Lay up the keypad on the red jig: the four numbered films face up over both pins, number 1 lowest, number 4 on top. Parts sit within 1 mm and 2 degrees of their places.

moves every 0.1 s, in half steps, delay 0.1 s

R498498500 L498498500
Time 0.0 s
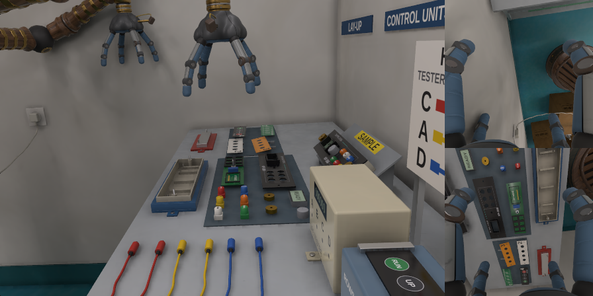C517 R499527484500600500443500582196t500390679i609500679m500609679r391500679e454468389 L405510620500600500557500418195t500610679i610500679m500390679r390500679e311482631

B502499497
B505496487
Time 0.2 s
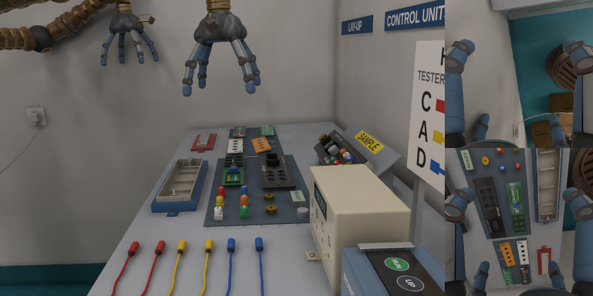C517 R500527484500600500443500582196t500390679i609500679m500609679r391500679e454468390 L406510620500600500557500418195t500610679i610500679m500390679r390500679e311482631

B511491475
B516486463
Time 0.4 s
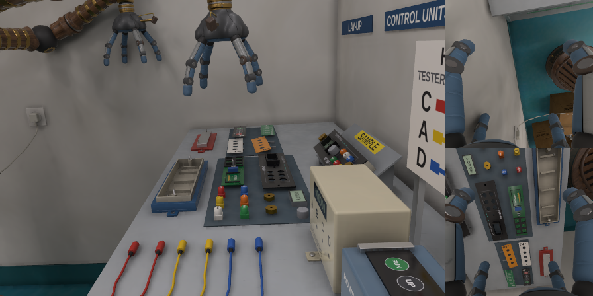C517 R501527479500600500445500583196t500390679i609500679m500609679r391500679e454468387 L411510618500600500555500416195t500610679i610500679m500390679r390500679e315482630

B521482453
B524478444
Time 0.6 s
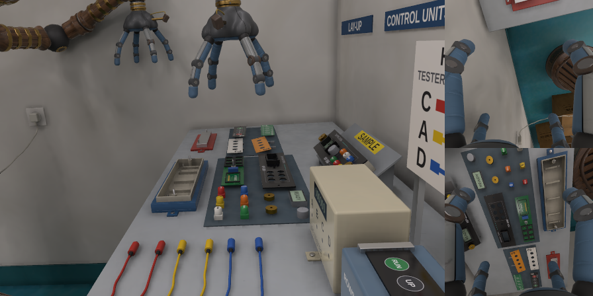C517 R507527465500600499450501587196t500390679i609500679m500609679r391500679e455468378 L426510610500600499550499413195t500610679i610500679m500390679r390500679e329482629

B527475437
B529473431
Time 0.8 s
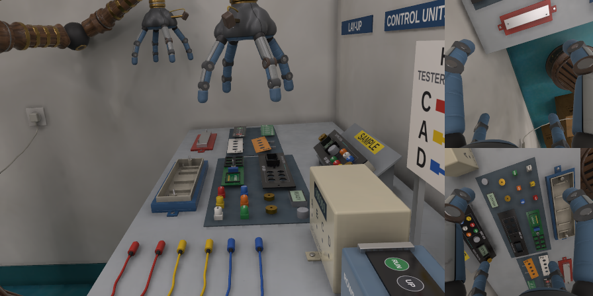C517 R515527444500600500459500591196t500390679i609500679m500609679r391500679e454468364 L448510596500600500541500409195t500610679i610500679m500390679r390500679e350482625

B530472427
L496498496 B530472425
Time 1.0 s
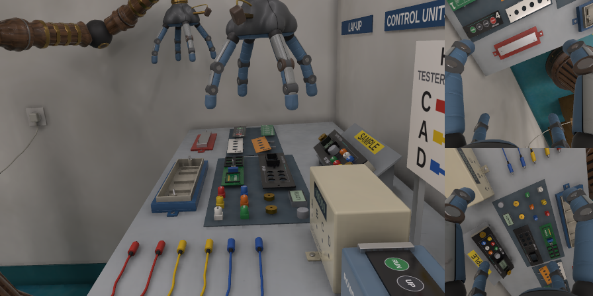C517 R521527419500600500469500595196t500390679i609500679m500609679r391500679e451468347 L470510577500600500531500405195t500610679i610500679m500390679r390500679e376482617

B530472426
B529473429
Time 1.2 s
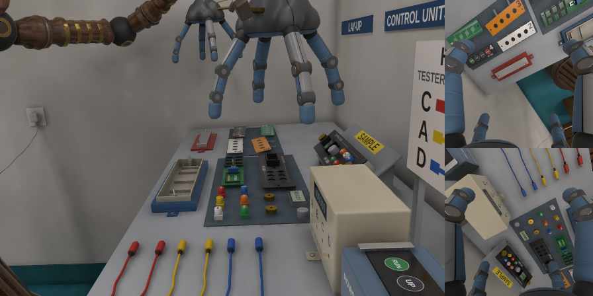C517 R523527392500600500480500598196t500390679i609500679m500609679r391500679e446468328 L492510555500600500520500402195t500610679i610500679m500390679r390500679e403482606

B527475434
B525478440
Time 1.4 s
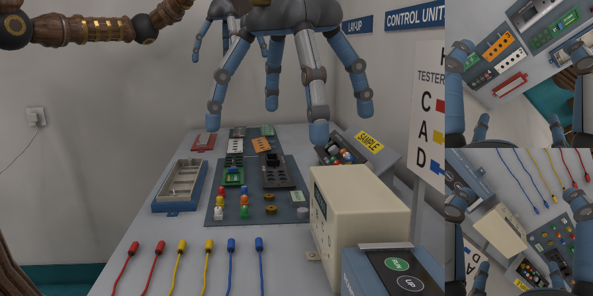C517 R523527367500600500491500600196t500390679i609500679m500609679r391500679e439468311 L509510532499600500509500400195t500610679i610500679m500390679r390500679e427482592

B521481449
B517485459
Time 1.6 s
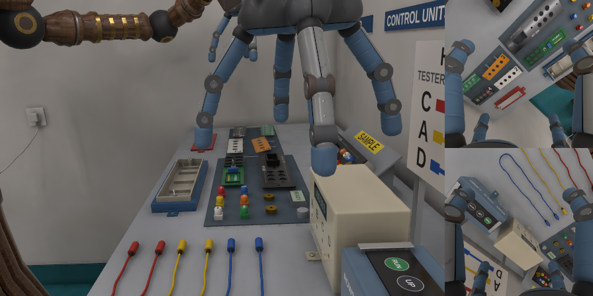C517 R521527346500600500500500600196t500390679i609500679m500609679r391500679e431468298 L522510512500600500500500400195t500610679i610500679m500390679r390500679e446482578

B513489471
B508494483
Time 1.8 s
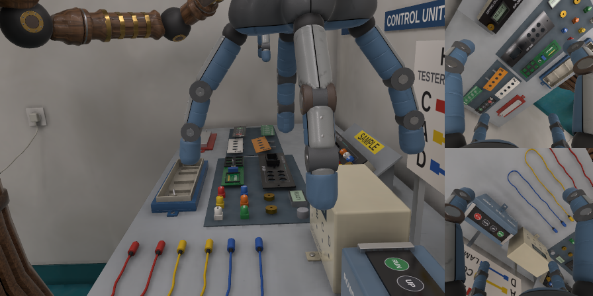C517 R518527333500600501506499600196t500390679i609500679m500609679r391500679e425468288 L529510498500600501494501400195t500610679i610500679m500390679r390500679e459482567

hold
hold
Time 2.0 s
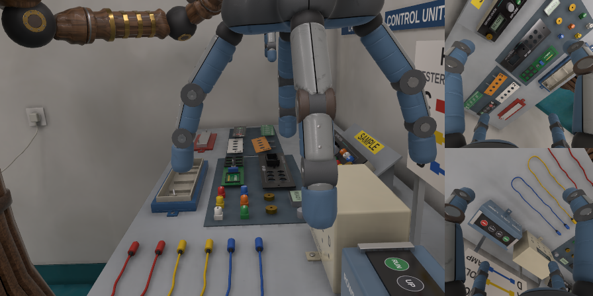C517 R517527328500600501508499600196t500390679i609500679m500609679r391500679e423468285 L531510493500600501492501400195t500610679i610500679m500390679r390500679e464482562

hold
hold
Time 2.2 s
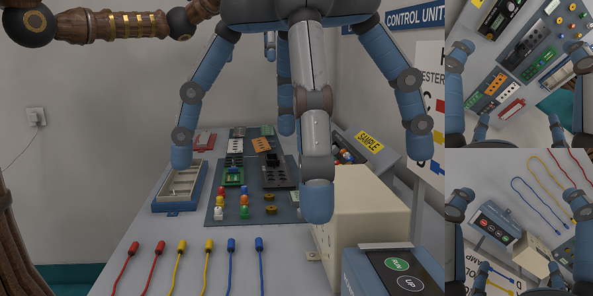C517 R517527329500600500507500600196t500390679i609500679m500609679r391500679e423468285 L531510495500600500492500400195t500610679i610500679m500390679r390500679e464482563

hold
hold
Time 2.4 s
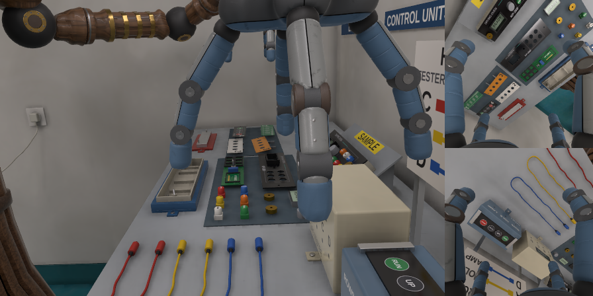C517 R517527329500600500507500600196t500390679i609500679m500609679r391500679e423468285 L531510495500600500492500400195t500610679i610500679m500390679r390500679e464482562

hold
hold
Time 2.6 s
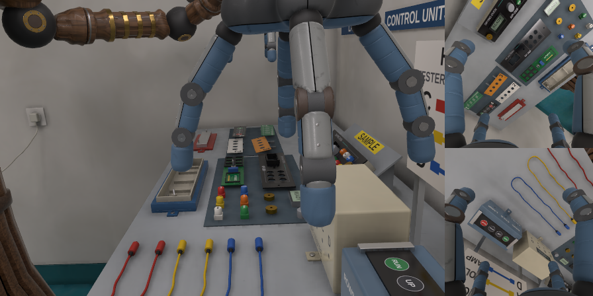C517 R517527329500600500508500600196t500390679i609500679m500609679r391500679e423468285 L531510494500600500492500400195t500610679i610500679m500390679r390500679e465482562

hold
Li503500499r497500499
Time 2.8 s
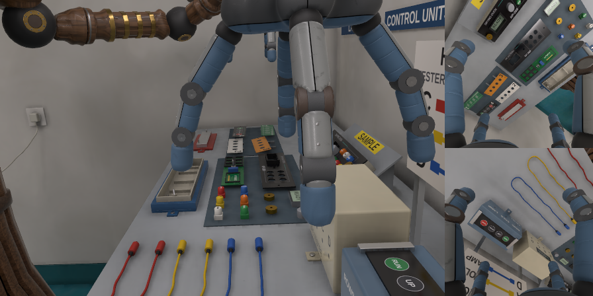C517 R517527329500600500507500600196t500390679i609500679m500609679r391500679e423468285 L531510494500600500492500400195t500610679i610500679m500390679r390500679e465482562

Li514500494r486500494
Li519500491r481500491
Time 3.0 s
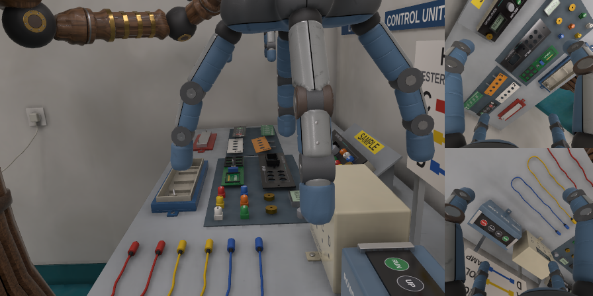C517 R517527329500600500507500600196t500390679i609500679m500609679r391500679e423468285 L531510494500600500492500400195t500610679i612500678m500390679r388500678e464482562

Li523500487r477500487
Li517500489r483500489
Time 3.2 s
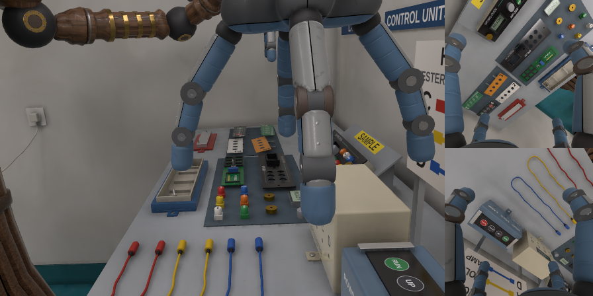C517 R517527329500600500507500600196t500390679i609500679m500609679r391500679e423468285 L531510494500600500492500400195t500610679i625500672m500390679r375500672e464482562

Li515500489r485500489
Li510500492r490500492
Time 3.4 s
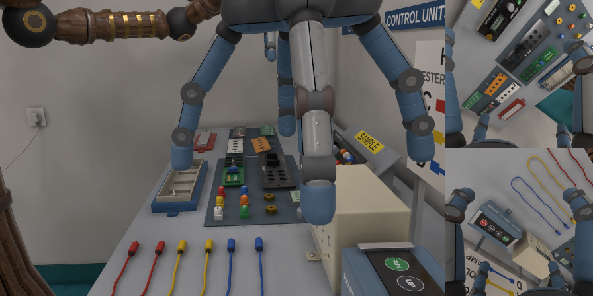C517 R517527329500600500507500600196t500390679i609500679m500609679r391500679e423468285 L531510494500600500492500400195t500610679i637500665m500390679r363500665e464482562

Li507500494r493500494
Lt500499500m500501500
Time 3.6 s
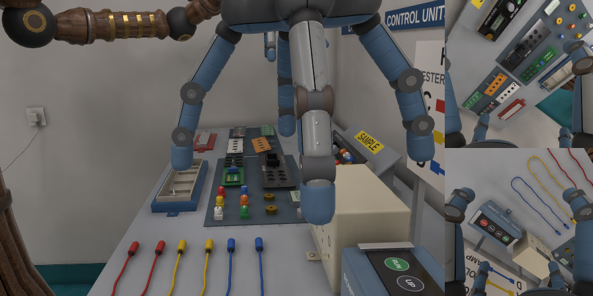C517 R517527329500600500507500600196t500390679i609500679m500609679r391500679e423468285 L531510494500600500492500400195t500610679i643500659m500390679r357500659e464482562

L499506516t500493500m500507500e495492508
L501516536500504500500t500488500m500512500e482480527
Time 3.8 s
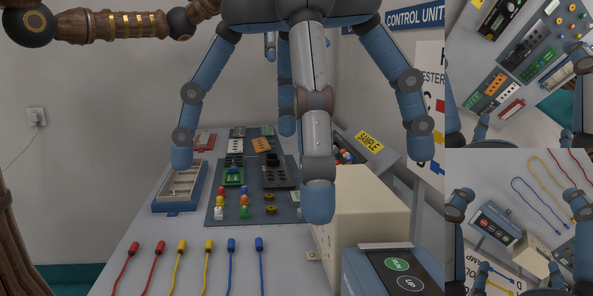C517 R517527329500600500507500600196t500390679i609500679m500609679r391500679e423468285 L531510495500600500492500400195t500609679i645500658m500391679r355500658e464482562

Re508502505 L501526562500512500500t500489500m500511500e467468545
L502534582500520500500t500492500m500511500e454456556
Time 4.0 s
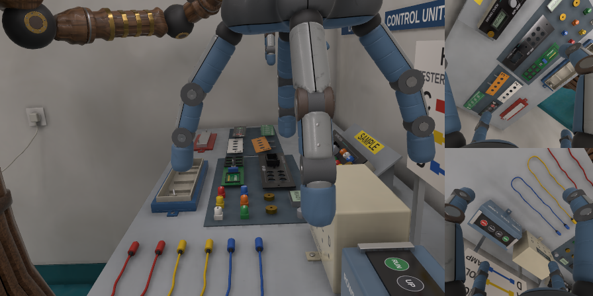C517 R517527329500600500507500600196t500390679i609500679m500609679r391500679e423469285 L532513499500600501490501401180t500600679i646500657m500401679r354500657e462480566

L503540596498532500500t500494500m500511500e446448558
L505542598498542498500t500495500m500511500e446448552
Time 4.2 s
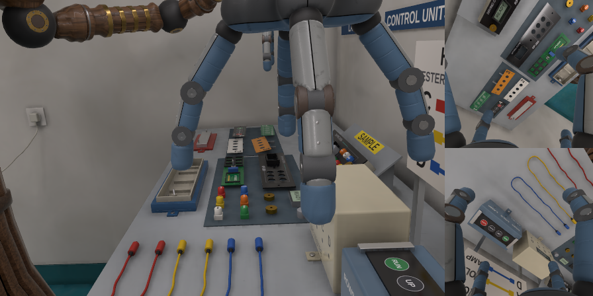C517 R517527329500600500507500600196t500390679i609500679m500609679r391500679e423468285 L532517509499600501480501402168t500595679i646500657m500407679r354500657e457475572

L505542598498550498500t500494500m500511500e455474541
L505542598500558500500t500493500m500511500e462512535
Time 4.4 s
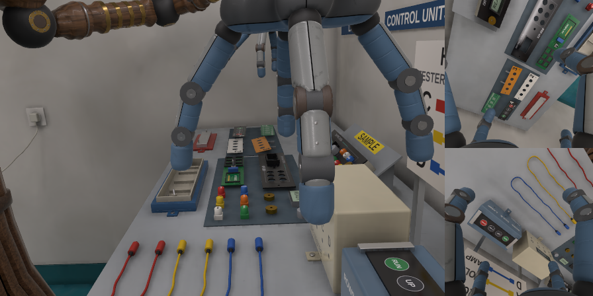C517 R517527329500600500507500600196t500390679i609500679m500609679r391500679e423468285 L533522520500600500463500407158t500591679i646500657m500414679r354500657e450469579

L505544598500564500500t500492500m500511500e472532528
L505544596500568498500t500492500m500511500e472528526
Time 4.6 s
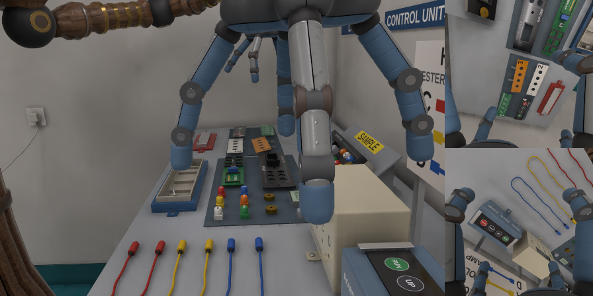C517 R517527329500600500508500600196t500390679i609500679m500609679r391500679e423468285 L534527531500600500442500419146t500586679i646500657m500421679r354500657e446470583

L503544596500570498500t500492500m500511500
L503542596502568500500t500492500m500512500
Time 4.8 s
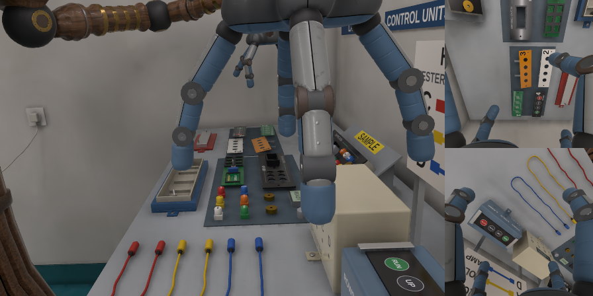C517 R517527329500600500507500600196t500390679i609500679m500609679r391500679e423468285 L535532542500600499422500437134t500581679i646500657m500428679r354500657e442473587

L503542594502564500500t500492500m500512500
L505544596502562498500t500492500m500505500e485520511
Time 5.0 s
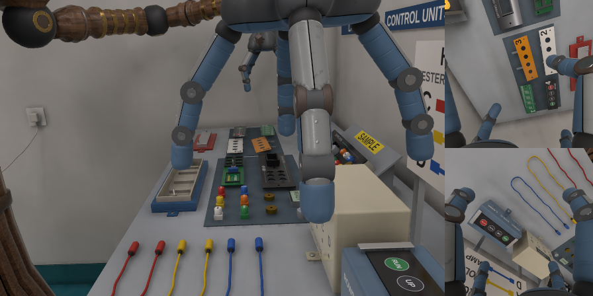C517 R517527329500600500507500600196t500390679i609500679m500609679r391500679e423468285 L536537553499600499408499460122t500576679i646500657m500435679r354500657e439476589

L505544594502556498500t500491500m500505500e487518509
L505542596502548500500t500489500m500504500e490520505
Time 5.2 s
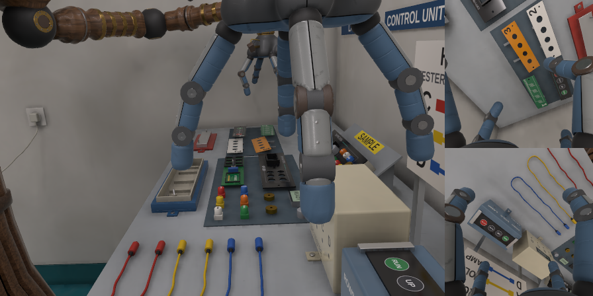C517 R517527329500600500507500600196t500390679i609500679m500609679r391500679e423468285 L537543564500600499402500482112t500570679i646500657m500439679r354500657e436479591

L505544594502536500500t500493500m500502500e500522500
L505548590502526498500t500492498i498500502m500514497r502500502e498526500
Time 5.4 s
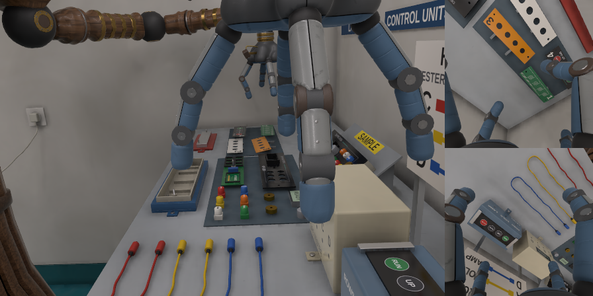C517 R517527329500600500507500600196t500390679i609500679m500609679r391500679e423468285 L537548575499600499400499500103t500563679i646500657m500441679r354500657e434481592

L502558584502514498500t500497500i501500500m500501500r499500500e506544496
L504568578502504500500t500497500i501500500m500498500r499500500e509544489
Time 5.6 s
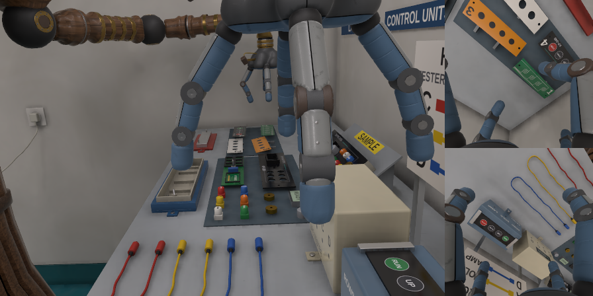C517 R517527329500600500507500600196t500390679i609500679m500609679r391500679e423468285 L538554585500600499400500508093t500559678i645500658m500447678r355500658e433484593

L502580558
L501586534
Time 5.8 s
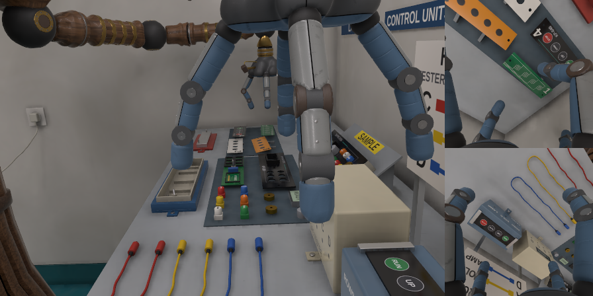C517 R517527329500600500507500600196t500390679i609500679m500609679r391500679e423468285 L539562593499600499400499509095t500559679i647500657m500444679r353500657e434489592

L501576514502500498500
L498554502
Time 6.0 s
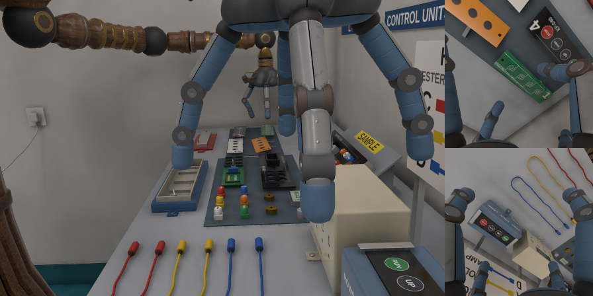C517 R517527329500600500507500600196t500390679i609500679m500609679r391500679e423468285 L539572597499600499400499509096t500558679i646500658m500443679r354500658e434494591

L498528496
hold
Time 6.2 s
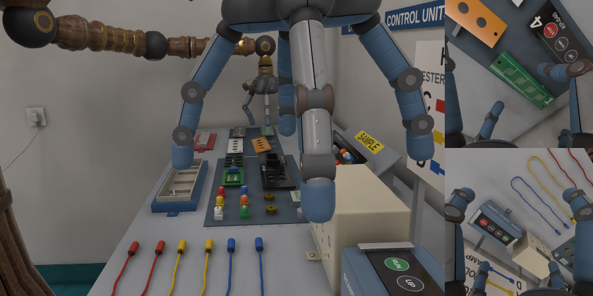C517 R517527329500600500507500600196t500390679i609500679m500609679r391500679e423468285 L539577597499600499400500510096t500558679i645500658m500442679r355500658e434498590

hold
hold
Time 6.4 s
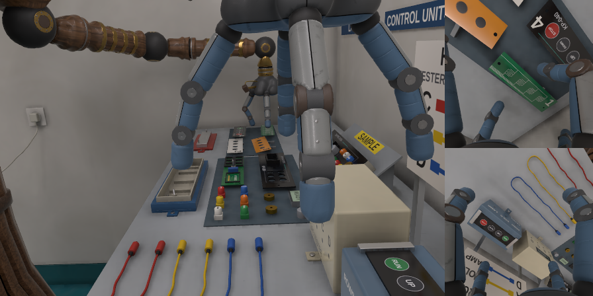C517 R517527329500600500507500600196t500390679i609500679m500609679r391500679e423468285 L539578597500600500400500509096t500558679i645500658m500442679r355500658e434499590

hold
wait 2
L498496496
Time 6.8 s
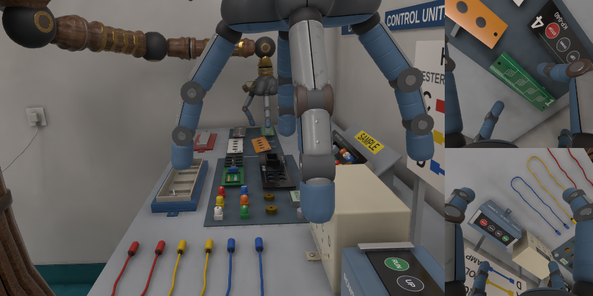C517 R517527329500600500507500600196t500390679i609500679m500609679r391500679e423468285 L539578597500600500400500509096t500558679i645500658m500442679r355500658e434499590

hold
hold
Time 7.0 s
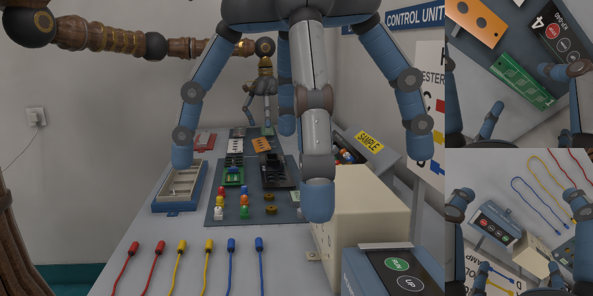C517 R517527329500600500507500600196t500390679i609500679m500609679r391500679e423468285 L539578596500600500400500509096t500558679i645500658m500442679r355500658e434499590

L498508500t500499500m500501500
L498518502t500493500m500506500e511504491
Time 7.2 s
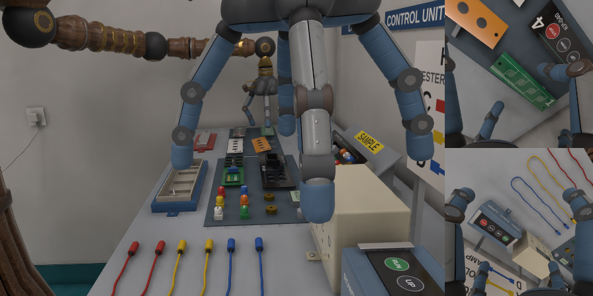C517 R517527329500600500507500600196t500390679i609500679m500609679r391500679e423468285 L539578596500600500400500509096t500558679i645500658m500442679r355500658e434499590

L498522502t500488500m500512500
L498518504500498500500t500488500m500512500
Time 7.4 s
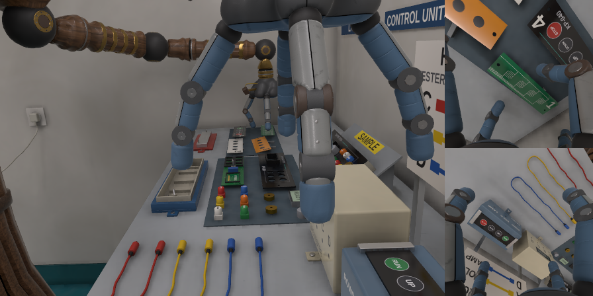C517 R517527329500600500507500600196t500390679i609500679m500609679r391500679e423468285 L539581597500600500400500509088t500553679i645500658m500446679r355500658e435499590

L498516500t500488500m500512500
L498510498t500488500m500512500
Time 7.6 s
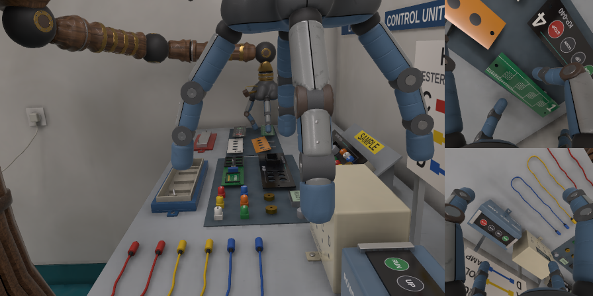C517 R517527329500600500507500600196t500390679i609500679m500609679r391500679e423468285 L539583597500600500400500509072t500545679i645500658m500454679r355500658e435500589

Lt500488500m500512500
Lt500488500m500512500
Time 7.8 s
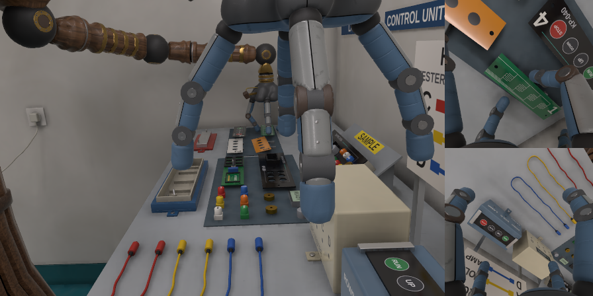C517 R517527329500600500507500600196t500390679i609500679m500609679r391500679e423468285 L539584597500600500400500509057t500537679i645500658m500461679r355500658e435501589

Lt500488500m500512500
Lt500488500m500513500
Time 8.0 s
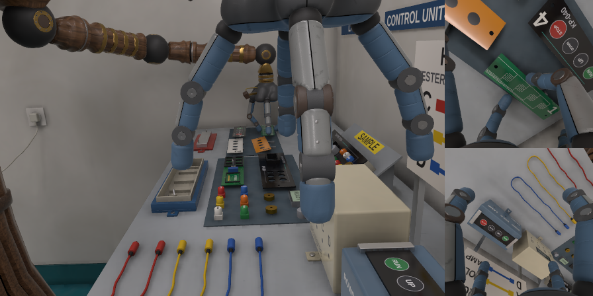C517 R517527329500600500507500600196t500390679i609500679m500609679r391500679e423468285 L539584597500600500400500509038t500527679i645500658m500470679r355500658e435501589

L498498500t500495500m500512500
L498498500t500500499m500507499
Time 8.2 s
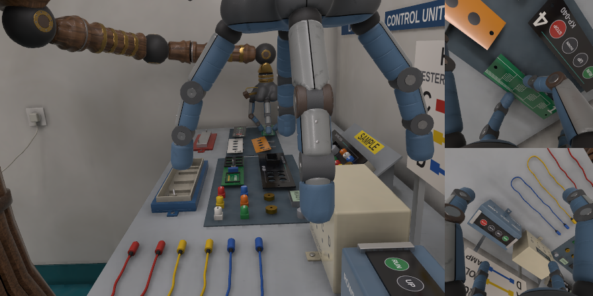C517 R517527329500600500507500600196t500390679i609500679m500609679r391500679e423468285 L539584597500600500400500509031t500524680i645500658m500474680r355500658e435501589

L494490498t500495498m500505497
L490474497t500493497i497500502m500506495r503500502
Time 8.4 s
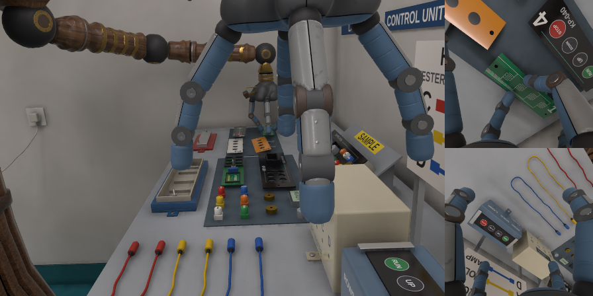C517 R517527329500600500508500600196t500390679i609500679m500609679r391500679e423468285 L539584597500600500400500509030t500525680i645500658m500476681r355500658e435501589

L484450497i495500504m500506496r505500504
L473436494500504500500i496500504r505500504e481472517
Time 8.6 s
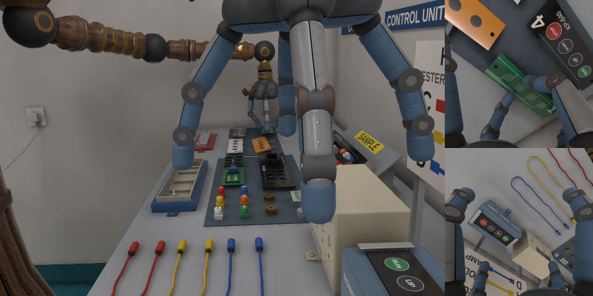C517 R518527329500600500507500600196t500390679i609500679m500609679r391500679e423468285 L538580597500600500400500508031t500524680i642500661m500474680r358500661e434500590

L459444491500518500500i499500501e470474524
L449460488500536500500e460482527
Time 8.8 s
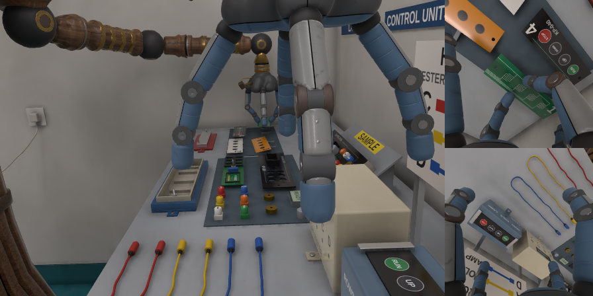C517 R517527329500600500507500600196t500390679i609500679m500609679r391500679e423468285 L535573597500600500401500512031t500524680i638500664m500474680r364500666e431497593

L443480486498558500500e458494525
L443490488498574502500r497500498e455498521
